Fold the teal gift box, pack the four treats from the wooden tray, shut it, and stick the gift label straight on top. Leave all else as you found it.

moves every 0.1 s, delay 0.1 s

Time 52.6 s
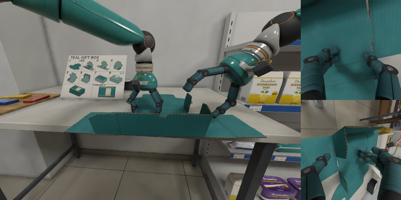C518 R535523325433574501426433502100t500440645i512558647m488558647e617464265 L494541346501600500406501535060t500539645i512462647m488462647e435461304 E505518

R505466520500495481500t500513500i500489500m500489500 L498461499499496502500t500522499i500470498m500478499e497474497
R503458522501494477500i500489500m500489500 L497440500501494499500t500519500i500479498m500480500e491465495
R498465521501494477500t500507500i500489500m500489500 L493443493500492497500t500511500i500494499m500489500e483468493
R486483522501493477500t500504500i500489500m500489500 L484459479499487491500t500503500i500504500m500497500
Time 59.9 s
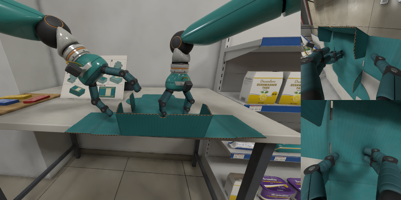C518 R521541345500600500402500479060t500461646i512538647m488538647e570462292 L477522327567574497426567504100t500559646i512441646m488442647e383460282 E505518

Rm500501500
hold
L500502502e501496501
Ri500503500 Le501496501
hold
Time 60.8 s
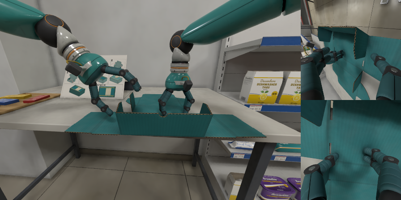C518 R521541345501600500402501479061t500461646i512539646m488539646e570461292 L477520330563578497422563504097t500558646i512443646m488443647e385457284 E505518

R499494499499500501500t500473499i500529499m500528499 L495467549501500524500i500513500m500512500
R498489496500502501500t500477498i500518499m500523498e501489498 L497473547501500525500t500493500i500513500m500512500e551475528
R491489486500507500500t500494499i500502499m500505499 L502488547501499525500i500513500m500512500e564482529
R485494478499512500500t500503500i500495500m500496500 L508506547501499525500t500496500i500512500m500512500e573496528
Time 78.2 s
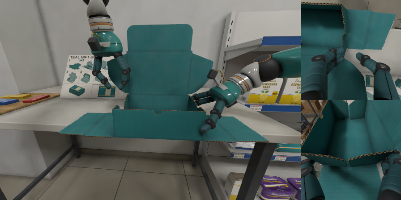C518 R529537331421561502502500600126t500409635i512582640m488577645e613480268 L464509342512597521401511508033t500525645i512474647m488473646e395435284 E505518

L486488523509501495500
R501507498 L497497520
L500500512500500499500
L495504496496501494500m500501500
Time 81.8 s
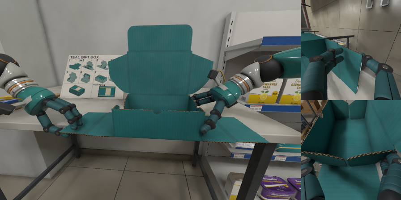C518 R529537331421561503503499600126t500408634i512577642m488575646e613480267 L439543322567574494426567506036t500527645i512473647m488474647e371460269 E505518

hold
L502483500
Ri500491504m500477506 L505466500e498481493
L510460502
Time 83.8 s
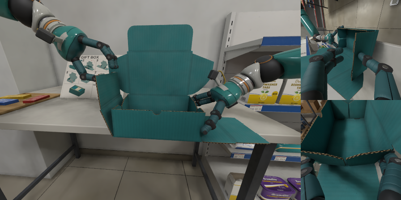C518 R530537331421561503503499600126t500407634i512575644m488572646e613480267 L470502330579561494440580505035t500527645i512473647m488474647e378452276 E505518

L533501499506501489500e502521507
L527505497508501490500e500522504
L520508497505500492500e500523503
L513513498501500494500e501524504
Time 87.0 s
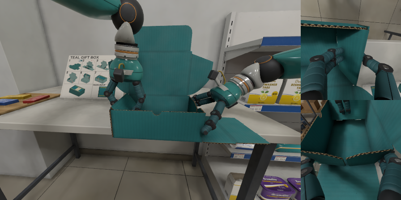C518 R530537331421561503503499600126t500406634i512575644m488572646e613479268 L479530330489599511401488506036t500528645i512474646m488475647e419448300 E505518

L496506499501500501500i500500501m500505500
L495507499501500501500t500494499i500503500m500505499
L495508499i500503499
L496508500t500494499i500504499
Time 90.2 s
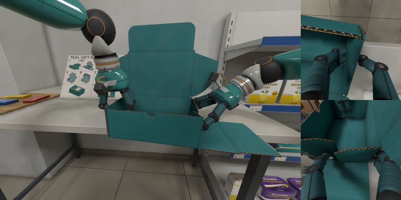C518 R530539330422562502502500600102t500439649i512562650m488553649e613479267 L474536330511598515401509510013t500514643i512485645m488483646e403453295 E505518

Rt500498499i500502499m500499498 L500500500499501494500t500484493i500512496m500518493
Rt500497498m500500498 L501499500500501495500
Ri500501498m500500499 L501498501500500495500t500483492i500514494m500520491
Rt500499498i500500498m500499499 L500498501499500494500t500481492i500516494m500522491
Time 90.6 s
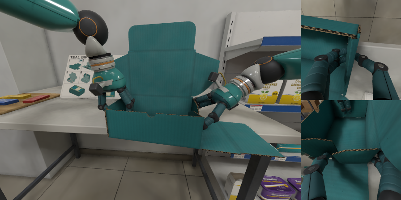C518 R530538330421562502502500600105t500437648i512564649m488554647e613479267 L475536330518597514402517511012t500514643i512485646m488483646e399454293 E505518

L499499500499500494500
Ri500499499m500498500 Lt500481491i500517493m500523490
Rt500501499m500497500 L501499500t500481491i500518492m500524489
Lt500481490i500519491m500525488
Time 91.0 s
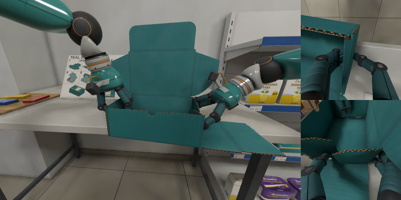C518 R530538330421562502502500600104t500436646i512562647m488553647e614479267 L474536330523596513403522511011t500512642i512485646m488483647e397455292 E505518

hold
R502500500 Lt500479489i500520490m500526487
R509495499m500501501
R519489498t500499500m500507501 Lt500479489i500521490m500527486
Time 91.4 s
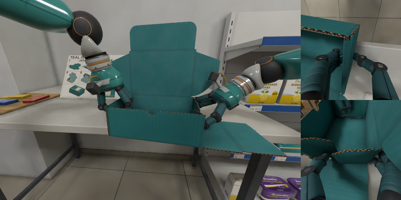C518 R532538329421562502502500600103t500437646i512562647m488553647e614479266 L475536330523596513403522511009t500511642i512485646m488484647e397455292 E505518

R527485497m500510500
R528483491500501500500m500508500 Lt500478488i500522490m500528486
R519482471500506500500m500505499e526478468
R508481452501510500500e532470454 Li500523488
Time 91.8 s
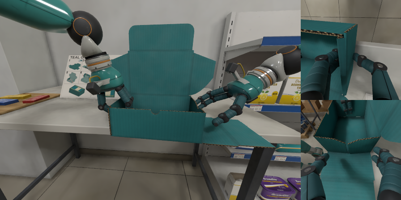C518 R542530324422562505506500600109t500436646i512563647m488562647e622472257 L475536330523596513403522511008t500511641i512486646m488485646e397455291 E505518

R498476451508508501500e527470453
R491471463515504502500
R486466483522499502500
R483464498528494501500
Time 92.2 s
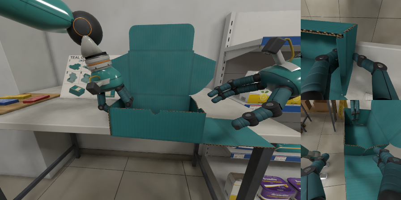C518 R539518309421557524514479597109t500436646i512562647m488563646e631461240 L475535330523596513403522511007t500510641i512486646m488486646e397455292 E505518

R482464506530492501500
R480466508530492501500
R475475512530492500500
R468484516530492499500
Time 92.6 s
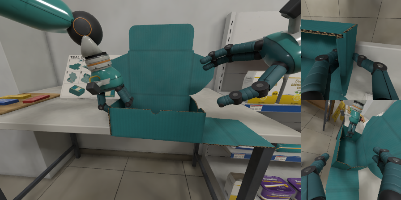C518 R530503313417543537503438578109t500436646i512562647m488563646e631462240 L475536330523596513403522511007t500510641i512486646m488486646e397455292 E505518

R462491520530491498500e487517532
R460496523529491498500e482520537
R459499524529491498500e478526537 Lt500480490m500527485
R458500524529491497500
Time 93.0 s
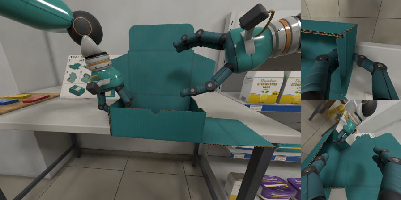C518 R512500322413527541492410543109t500436646i512562647m488563646e624471255 L475535330523596513403522511007t500510641i512486646m488486646e397455292 E505518

R459499524529491497500
R463500523527492497500
R478500514516496498500
R491500505506499500500
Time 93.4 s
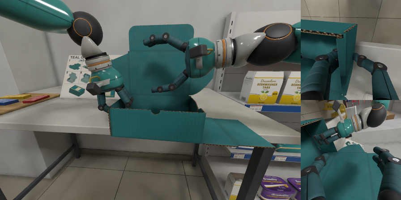C518 R497500331409516538485401507109t500436646i512562647m488563646e612488265 L475536330523596513403522511007t500511641i512486646m488486646e397455292 E505518

R499500500501500500500
hold
hold
hold
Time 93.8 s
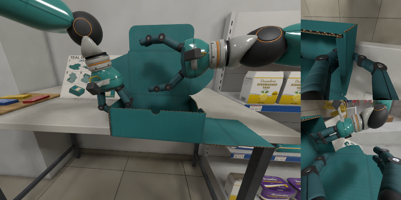C518 R497500331409516538485401506109t500436646i512562647m488563646e612489266 L475536330523596513403522511007t500511641i512486646m488486646e397455292 E505518

R500500500
hold
R500499499
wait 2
Lt500481491m500528484
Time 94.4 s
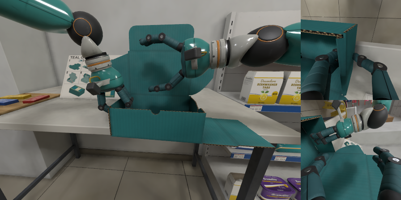C518 R497500331409516538485401506109t500436646i512562647m488563646e612488266 L475536330523596513403522511007t500510641i512486646m488486646e397455292 E505518

hold
R496500502500499500500
R476502514500495500500 L500500501500499500500
R456504526500492500500e452530529 L500500503500498501500
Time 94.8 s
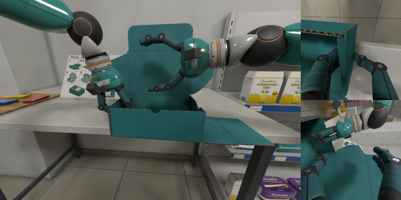C518 R495500332408516537485401506109t500436646i512562647m488563646e607493269 L475536330523596513403522511007t500511642i512486646m488486646e397455292 E505518

R449507526500493500500e447521530 L499502503501499505500
R454508520500496500500e454510524 L499502502501500509500
R471510511e471507512 L500501501501501507500
R488514504e487509503
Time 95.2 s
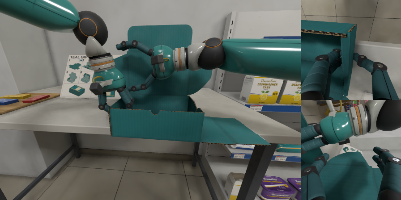C518 R474503341405516528485401505109t500436646i512562647m488563646e588500278 L474536331514598514401513510007t500511642i512487645m488487646e402454294 E505518

R498513502e496508498
R500511500
R502510500 L501500499
R502513500t500496499
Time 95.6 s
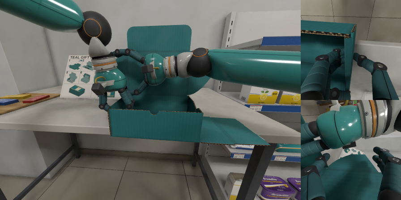C518 R473507342405516528485401505105t500441647i512562647m488563646e587503278 L474537331513598514401512510007t500512642i512487645m488487646e402454294 E505518

R501514501t500492498
R500514501t500488497
R500513501t500483497
Rt500479496
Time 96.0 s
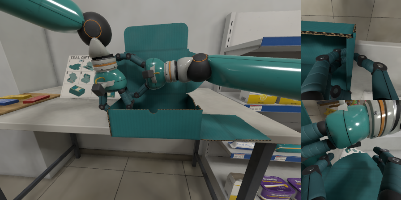C518 R473510342405515528486401505095t500450647i512562647m488563646e586505277 L474537331513598514401511510006t500512642i512488645m488489645e402454294 E505518

Rt500475495
Rt500472494
R501510501t500469493
R501512501t500467492
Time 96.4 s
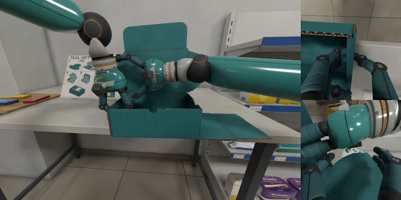C518 R473510342405515528486401505096t500450647i512562647m488563646e586505277 L474537331513598514401511510005t500512642i512489645m488489645e402454294 E505518

R501514501t500465491
R501516501t500464490
R501518501t500463489
Rt500462488 Lt500479490i500517491m500522487
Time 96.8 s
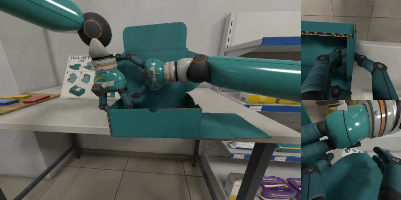C518 R473509342405514528487401504097t500448647i512562647m488563646e586506277 L474537331513598515401511510003t500512642i512491644m488491644e402454295 E505518

hold
Rt500460487
Rt500459486
R501518501t500457485
R501520501t500456485
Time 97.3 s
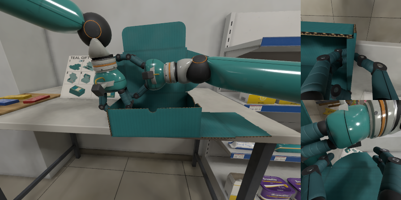C518 R473510342405514528487401504097t500449646i512562647m488563646e586506277 L474537331513598515401511510003t500511642i512491644m488491644e402454295 E505518

R501522501
R502523502
R502523502t500456485
Rt500454484
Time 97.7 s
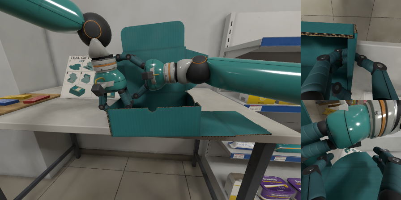C518 R473510342405514528487401504097t500448646i512562647m488563646e585507277 L474537331513598515401511510003t500511642i512491644m488491644e402454295 E505518

hold
Rt500455484
R502518501t500455484 L502499500
R502513501t500456485
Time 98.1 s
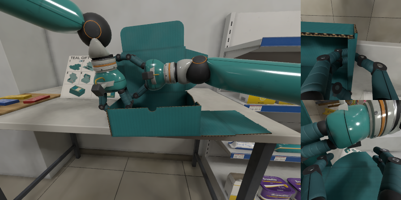C518 R473509342405513528487401504098t500448646i512562647m488563646e586506277 L474537331513598515401511510003t500511642i512491644m488491644e402454295 E505518

R502510501t500458485 L501499500
R502508501t500461486
R501510501t500465487
Rt500470488
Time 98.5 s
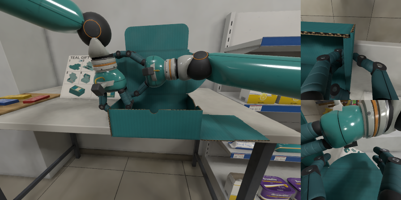C518 R473507342405514529486401504108t500438645i512562647m488563646e587504278 L474537331513598514401511511003t500510642i512490644m488491645e401454294 E505518

Rt500473489
Rt500474489
Rt500475490
Rt500476491
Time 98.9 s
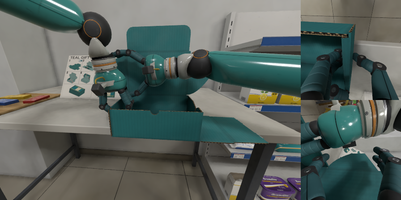C518 R473507342405515529486401504108t500438644i512562647m488563646e587504278 L474537331513598514401511511003t500510642i512490644m488490645e402454294 E505518

Rt500476491 Lt500483492i500515492m500521487
Rt500477492 L500500500500499501500t500489495i500511494m500517490
Rt500477492 L500500500500499502500t500494498i500507496m500513492
Rt500478493 L500501500500500503500t500496499i500505497m500511493
Rt500478493 L500501500500500503500t500498500i500504498m500510495
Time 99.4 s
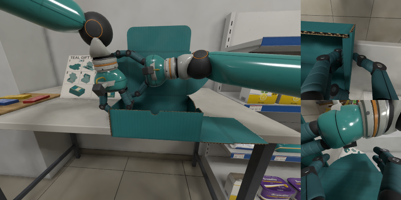C518 R473507342405515529486401504106t500439643i512562647m488563646e586504278 L474537331511598515401509510004t500511643i512490644m488490645e403454295 E505518

Rt500478494 L500502500500499503500t500498500i500503499m500509496
L500502500500499503500t500495499i500504499
Lt500495499i500503499
Lm500508497
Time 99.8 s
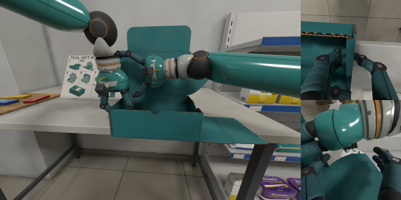C518 R473507342405515529486401504106t500440644i512562647m488563646e586504278 L474537331506599515401505509005t500512644i512490644m488490644e405453296 E505518

Li500503499
Rt500476493
hold
R502515500 Lt500496499m500508497
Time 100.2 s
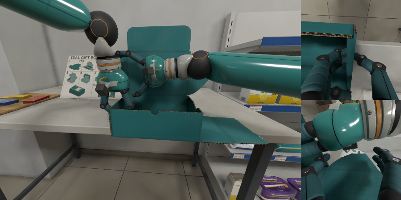C518 R473507342405515529486401504106t500440644i512562647m488563646e586504278 L474537331506599515401505509005t500512644i512489645m488490645e405453296 E505518

R503519500t500475493
R503521501t500474493 Li500503499
R502522501e500508495 Lm500508497
R502520501t500468491
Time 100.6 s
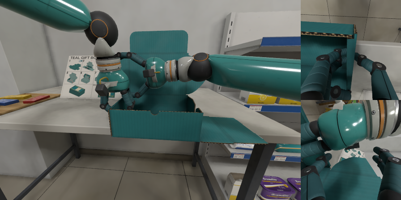C518 R474509342405514528486401504100t500445646i512562647m488563646e586506277 L474537331506599515401505509005t500512644i512489645m488490645e405453296 E505518

Rt500465490
Rt500462489
Rt500461487 L500502501
Rt500459486 Lt500494498
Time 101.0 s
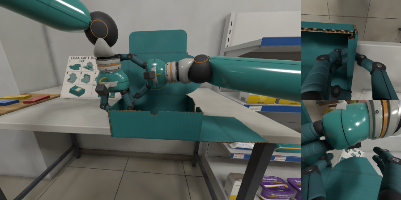C518 R474509342405514529487401504099t500446647i512562647m488563646e587506277 L474537331506599515401505509005t500512644i512489645m488490645e405454296 E505518

R501520501t500458484
R502523501t500457484
R502524501t500456483
Rt500455482
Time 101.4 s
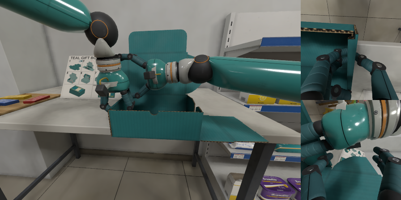C518 R474510342405514529487401504099t500446647i512562647m488563646e587506276 L474537331506599515401504509005t500512644i512489645m488490645e405454296 E505518

R501523502 L500502501
hold
Lt500493497
Rt500457484 Lt500484492i500510496m500515493
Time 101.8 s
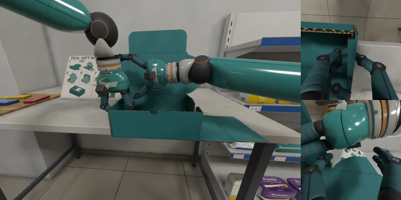C518 R474509342405514528487401504100t500446646i512562647m488563646e586506277 L474537331506599515401504509004t500511644i512489645m488490645e405454296 E505518

Rt500458484 Lt500474485i500519491m500523488
Rt500459485 Lt500472483i500520490m500525486
L501502501500500502500i500520490
Rt500460486 L502503501500499503500
Rt500461487 L502503501500499503500
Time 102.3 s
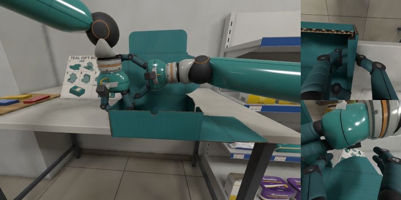C518 R474510342405514528487401504099t500447646i512562647m488563646e587506277 L474537331503599516400502509003t500511643i512491644m488491645e406454297 E505518

Rt500462487 L501503501499500503500i500519491
Rt500462488
L501503501500500500500
Rt500462488
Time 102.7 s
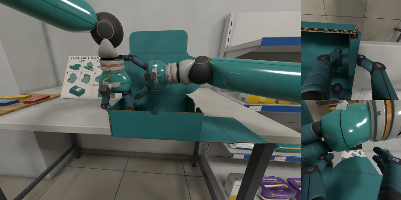C518 R474510342405514528486401504096t500449646i512562647m488563646e587506276 L474537331501599516400500509003t500511644i512491644m488491645e408453297 E505518

hold
hold
R499515502t500461489
R499510502
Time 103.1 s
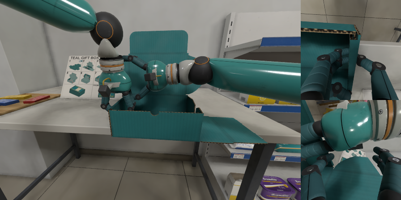C518 R474510342405515528486401505097t500448644i512562647m488563646e587506277 L474537331501599516400500509003t500511644i512491644m488491645e408453297 E505518

R499505501
R499501501t500466490
R499497501
R501493500t500475491
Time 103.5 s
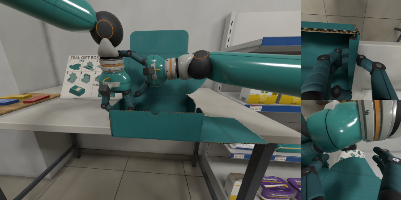C518 R473506342405515529486401504113t500433642i512562647m488563646e587503278 L474537331501599516400500509003t500511643i512491644m488491645e408453297 E505518

R502495500t500481493
R502500500t500491496
R501503500t500498499
Rt500503501
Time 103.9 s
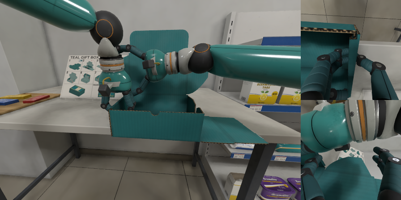C518 R474504342405516529485401505126t500419638i512562647m488563646e588501278 L474537331501599516400500509003t500511643i512491644m488491645e408453297 E505518

Rt500514506
Rt500515507
Rt500513506
R500502500
